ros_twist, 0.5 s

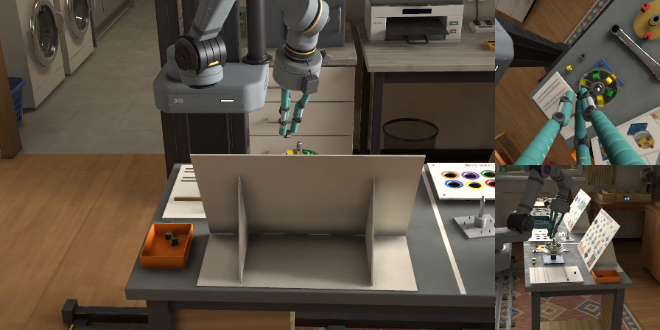R 373 271 971, -27 -15 -95, -3 99 -15, 17. Base. Camera 1819 334 1593, -89 -10 -45, -9 100 -4

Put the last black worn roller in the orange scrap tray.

twist: {linear: {x: 0.137, y: -0.163, z: -0.020}, angular: {x: 0.09, y: -0.15, z: 0.00}}
gripper: {position: 0.013}
cmd_vel: {linear: {x: 0.000, y: 0.000}, angular: {z: 0.000}}
